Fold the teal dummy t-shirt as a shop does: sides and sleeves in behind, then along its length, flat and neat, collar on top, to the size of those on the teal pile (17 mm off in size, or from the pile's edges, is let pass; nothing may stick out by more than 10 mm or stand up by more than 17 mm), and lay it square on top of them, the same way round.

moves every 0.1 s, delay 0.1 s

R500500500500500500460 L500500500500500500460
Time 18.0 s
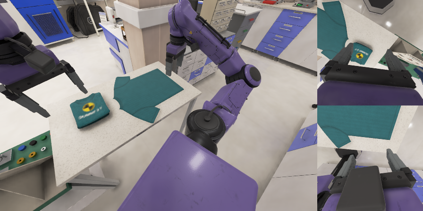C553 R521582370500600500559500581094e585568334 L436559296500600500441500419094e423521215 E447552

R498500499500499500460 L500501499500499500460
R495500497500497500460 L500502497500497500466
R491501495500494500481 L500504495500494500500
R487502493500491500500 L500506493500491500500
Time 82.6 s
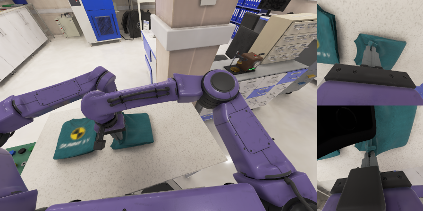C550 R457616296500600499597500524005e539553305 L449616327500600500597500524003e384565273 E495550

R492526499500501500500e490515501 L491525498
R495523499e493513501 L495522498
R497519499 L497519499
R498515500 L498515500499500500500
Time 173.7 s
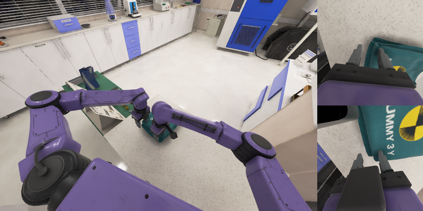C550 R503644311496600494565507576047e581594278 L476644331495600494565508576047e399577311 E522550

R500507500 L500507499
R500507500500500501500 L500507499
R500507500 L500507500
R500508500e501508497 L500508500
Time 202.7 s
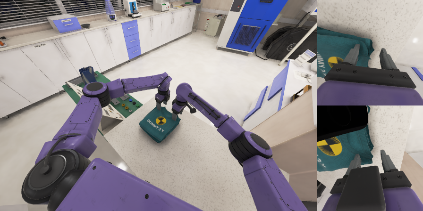C550 R532647348496600496565506576061e579594279 L507647369497600496565505576060e437579328 E522550

R504500502500500499500 L501500503
R505500502 L501500503500501501500
R504500502 L502500502
R504500502 L502500502
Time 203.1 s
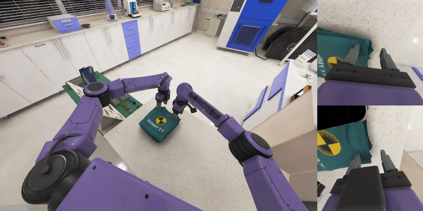C550 R533647348497600496565505576061e579593279 L508647369496600496565505576060e439579328 E522550

hold
hold
hold
R500497500501499500500 L500496500
R500493500 L500492500
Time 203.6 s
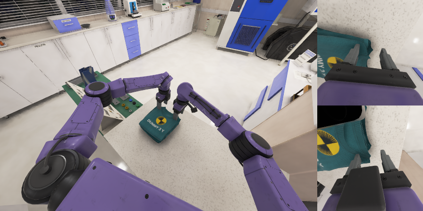C550 R533647349497600496565505576061e579593279 L508647370496600496565505576060e439579328 E522550

R501486500 L500487500
R501481500 L500482500500499499500
R500477499e502492501 L499478499
R499476497 L498476498
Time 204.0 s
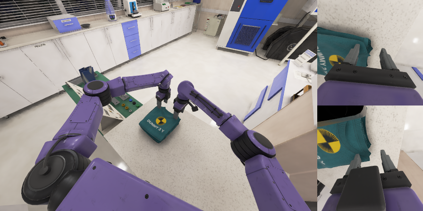C550 R534643349497600497564504576061e580591279 L508643370496600496565505576060e439577328 E522550

R498476495 L497476497
R498476493 L496476497
R497477491 L495477496
R496478490 L493478495
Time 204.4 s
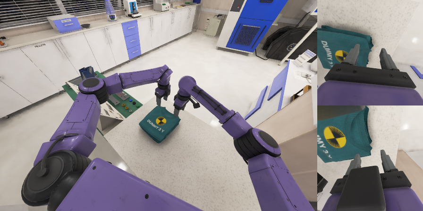C550 R533634347497600497564504576061e582587279 L507634369497600496565505576060e436573328 E522550

R495479489e507490499 L491479492
R493481487e505492500 L490480490
R491482486e505493499 L489482489
R490484486e504494499 L489484489
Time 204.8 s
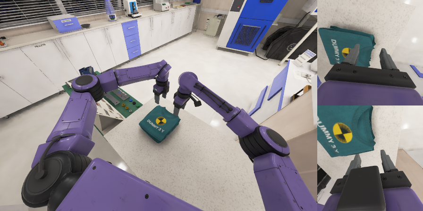C550 R531627343497600497564504576061e584584279 L504627366497600497565504576060e431569327 E522550

R492488487e503495500 L490488490
R493492490e502496500 L493491492
R496496494e502495500 L496496495
Re501496500
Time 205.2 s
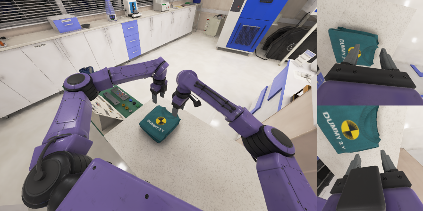C550 R528623339497600497564504576061e586582279 L501623363497600497565504576060e428568326 E522550

R500499499
hold
hold
hold
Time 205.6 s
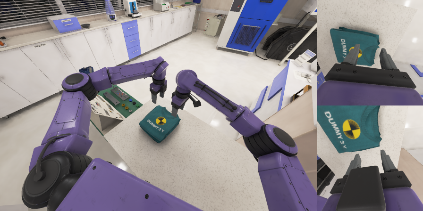C550 R528623339497600497564505576061e586581279 L500623363497600496565505576060e428568326 E522550

R500502498500500500496 L497501500500500500505
R501505495 L494503500
R501509491501500499500 L490507500501500499497
R502511488 L487510500
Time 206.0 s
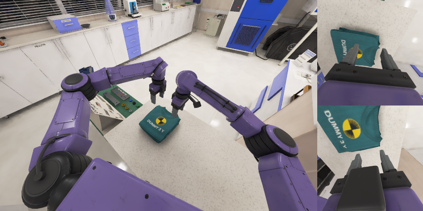C550 R528624337497600497564504576057e587582278 L499624363497600496565504576062e426568325 E522550

R502514486502501498500e511511494 L485513500501500499500
R501516486e510512494 L484515500502500499500
R500518486e509512494 L484517500502500499500
R498519486501500499500e507511495 L486518499502501498500
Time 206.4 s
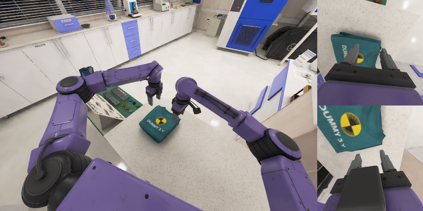C550 R529629333499600499565502576057e590585277 L494628363498600498565502576062e422570324 E522550

R497519487501500499500e505513495 L487519498
R496519487 L489519498
R496520488 L490521498
R496521490 L492522498
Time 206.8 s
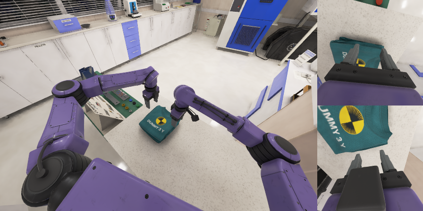C550 R528635329500600500565500576057e592589275 L490635362500600499565501576062e417573322 E522550

R498522494 L495523498
R499521497e499514497 L497523499
R500521499e498515497 L499522499
R500519499e498513497 L500520500
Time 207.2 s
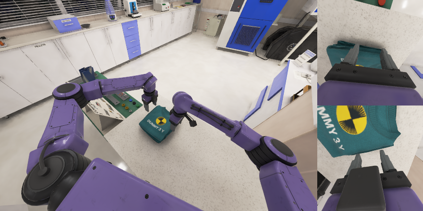C550 R527643327500600500565500576057e592594274 L488643362500600499565501576062e415577322 E522550

R500516499e499510497 L500515500
R500512500 L500512500
hold
R500503500
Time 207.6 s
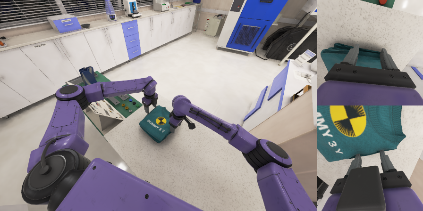C550 R527648327500600500565500576057e592597273 L488648362500600499565501576062e416578322 E522550

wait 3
L501500499
L502500498
L503500497
L504501497
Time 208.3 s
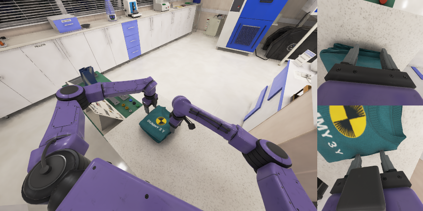C550 R527648327500600500565500576057e592597273 L488648362500600499565500576062e416579322 E522550

L504501497501500500500
L504501497
L504500497
hold
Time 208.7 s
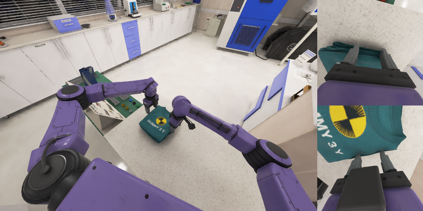C550 R527648327500600500565500576057e592597273 L490648361500600500565500576062e416579322 E522550

L502500498
L501500499
hold
hold
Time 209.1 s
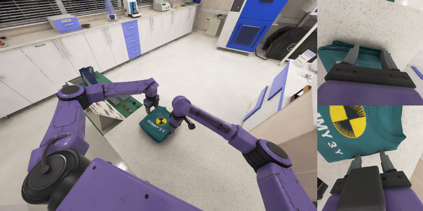C550 R527648327500600500565500576057e592597273 L490648360500600500565500576062e417579322 E522550

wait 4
L500501500500499500500
L500502500
hold
L501503500
L501503500
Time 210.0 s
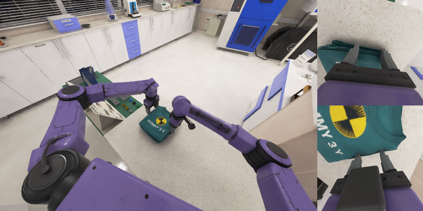C550 R527648327500600500565500576057e592597273 L490649360500600500565500576062e417579322 E522550

L500504500
R500500500 L500500500
hold
hold
hold
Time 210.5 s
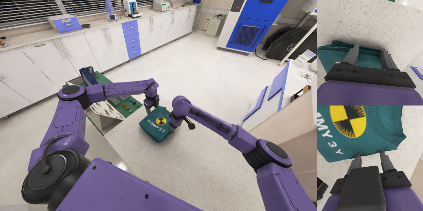C550 R527648327500600500565500576057e592597273 L490649360500600500565500576062e417579322 E522550

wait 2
L501500500
L502500499
L503500498
L503501497
L503501497
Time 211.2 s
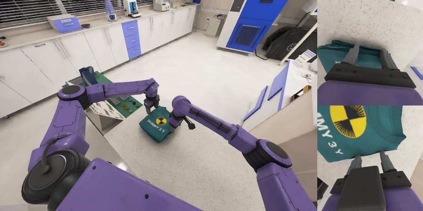C550 R527648327500600500565500576057e592597273 L491649360500600500565500576062e417579322 E522550

L504501497
L504500496499500500500
L504501496
L503501497
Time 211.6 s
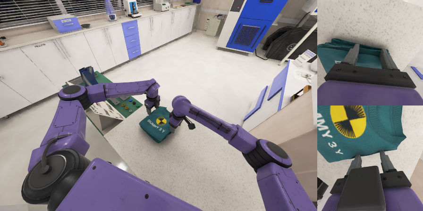C550 R527648327500600500565500576057e592597273 L492649359500600500565500576062e418579323 E522550

L503501498
hold
hold
hold
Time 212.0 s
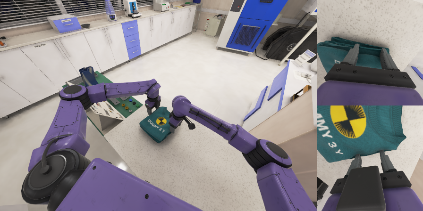C550 R527648327500600500565500576057e592597273 L493649358500600500565500576062e418579323 E522550

hold
R500498500 L500498500500501500500
R500496500 L500495500
R501492500 L499492501
R502489499 L496490503
R503486498 L492490507
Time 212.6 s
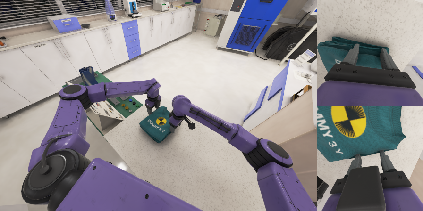C550 R527646326500600500565500576057e592595273 L493647358500600500565500576062e418578323 E522550

R504484498 L488490510
R504482500e503492501 L489487511
R504481502 L492484510
R503482505 L497481508
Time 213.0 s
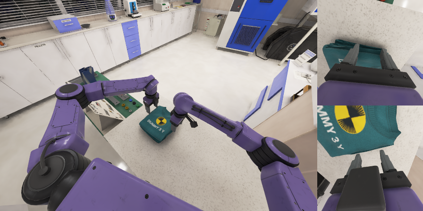C550 R528641326500600500565500576057e594592274 L489643361500600499565500576062e416576322 E522550

R503483507499500501500 L501480506
R502484509 L505480504500500501500
R502484512499500501500 L509480503499500501500
R502485513499500501500 L511481501498500501500
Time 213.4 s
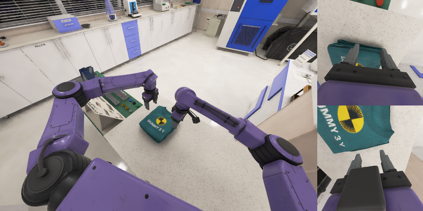C550 R529635329499600499565501576057e593588275 L490637363499600500565501576062e418573323 E522550

R501485514498500501500 L512481500498500501500
R500485513e491493505 L513482499499500502500
R499485512499500501500e491493505 L513483499
R498485512e490495505 L514484499499500501500
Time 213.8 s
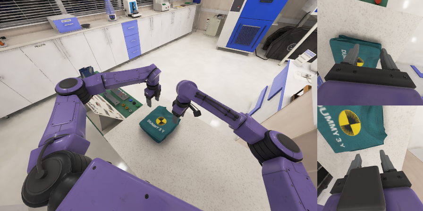C550 R529630333498600497565504576057e590586277 L494630363498600498565503576062e422570324 E522550

R498485512500500501500e491492505 L514484499
R498487510e491493505 L513485498
R498489509 L511488498499500501500
R498491507 L509491498
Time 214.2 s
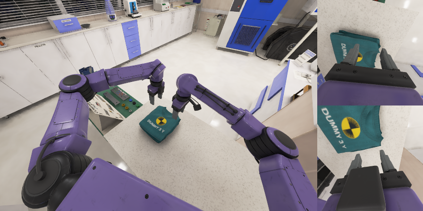C550 R529626337497600497565505576057e587583278 L498625363497600497565504576062e425568325 E522550

R498493505499500501500 L507494498
R499496503 L504496499
L502498499
hold
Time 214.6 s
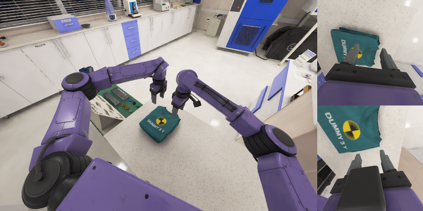C550 R528623339496600496565506576057e585582279 L500623363496600496565505576062e428567326 E522550

hold
R500501498501500499490 L498501500
R501503496 L496503501
R501505493501500499500 L493506502501500499500
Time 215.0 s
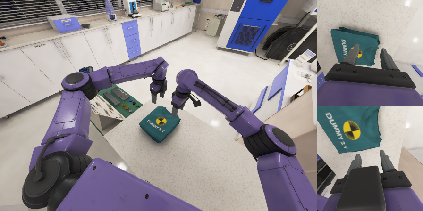C550 R528623338497600496565505576047e586582279 L500623363496600496565505576062e428567326 E522550

R501507490501500499500 L491508503
R501510487501500499500 L488510503502500498500
R501512485501500499500 L487512503
R501513485502500498500 L485514502
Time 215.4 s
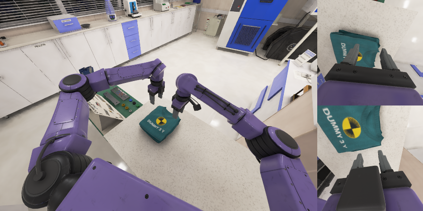C550 R529626335498600498565503576047e589583277 L496626364498600498565503576062e424569325 E522550

R501513485e510510494 L486515502501500499500
R500514485502500498500 L486515502502500498500
R499516486 L488516501
R498516486501500499500 L488516500
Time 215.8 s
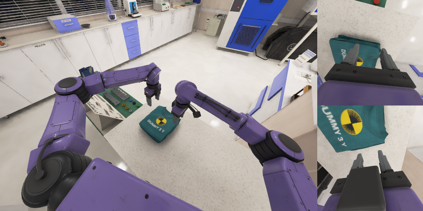C550 R529631330500600500565500576047e592587276 L492632364500600499565500576062e419571323 E522550

R497516487 L488517499
R496517487 L489518499
R496517488e502512496 L489519498
R497518489e501514496 L492519498
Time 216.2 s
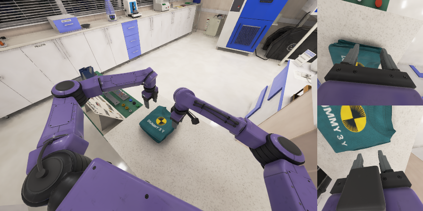C550 R528637325500600501565499576047e594590274 L488638364500600500565500576062e416574322 E522550

R497519492 L495520498
R499521495 L498522499
R500522498 L499523499
R500520499 L500523500
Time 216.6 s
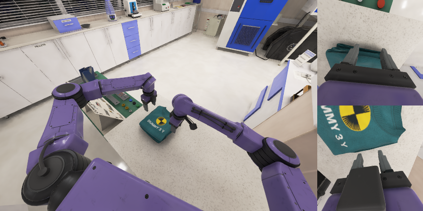C550 R527643323500600500565499576047e594593273 L487644364500600500565500576062e415576322 E522550

R499517500e498512497 L500521500
R497511503e495509500 L501516499
R494506505e492506502 L502510498
R493502507 L503505497
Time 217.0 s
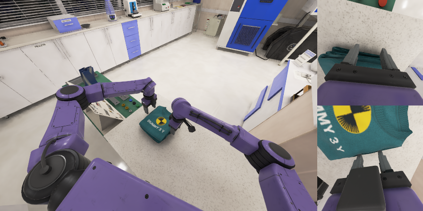C550 R526649324500600500565500576047e593597273 L487651363500600500565500576062e416579322 E522550

R492500506 L504503496
hold
L502501498
L501500499
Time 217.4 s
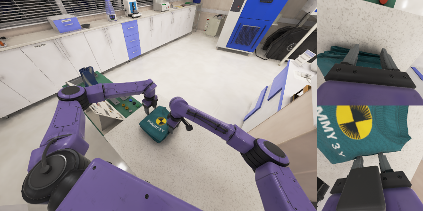C550 R524649325500600500565500576047e590597274 L488652362500600500565500576062e416579322 E522550

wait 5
R500501500
hold
R499503500
R499503500
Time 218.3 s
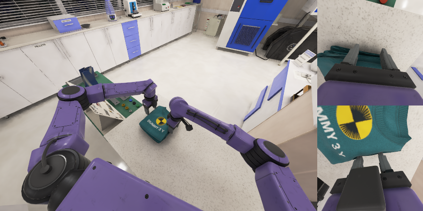C550 R524649325500600500565500576047e590597274 L488652362500600500565500576062e416579322 E522550

R499504500
R500500500
hold
hold
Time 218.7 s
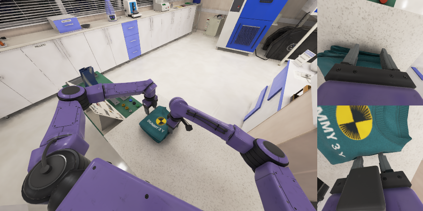C550 R524649326500600501565500576047e590597274 L488652362500600500565500576062e416579322 E522550

hold
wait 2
R499500501
R499500502
R498500502
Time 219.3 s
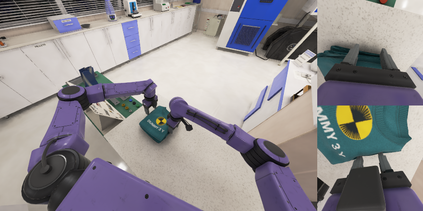C550 R524649326500600500565500576047e590597274 L488652362500600500565500576062e416579322 E522550

R497501502
R497501502
R497500503
R497500503
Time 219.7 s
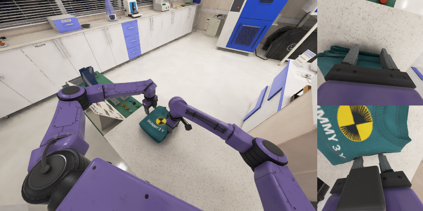C550 R523649326500600500565500576047e589597275 L488652362500600500565500576062e416579322 E522550

R497500503
R497501503499500500500
hold
R498501501
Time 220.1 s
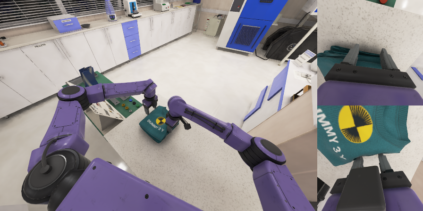C550 R522649327500600500565500576047e588596275 L488652362500600500565500576062e416579322 E522550

hold
hold
hold
R500497500 L498499502
R500494500501500501500 L496497503
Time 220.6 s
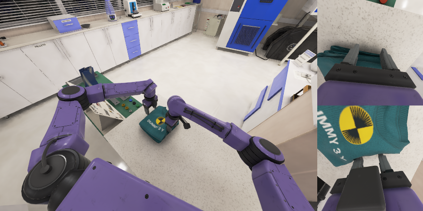C550 R522649327500600499565500576047e587596275 L488652362500600500565500576062e416579322 E522550

R502492498 L495493504500499500500
R505490495 L496488503
R509489492e511497496 L498483502
R513488490e515496494 L500478502
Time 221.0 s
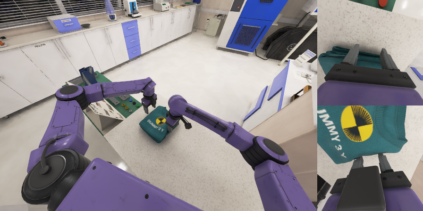C550 R523646326500600501565500576047e590595275 L486649363500600500565500576062e415578322 E522550

R514485492e514494495 L501476502
R512481497e511491497 L502476501
R509479502 L504477501
R506479506499500500500 L506478501
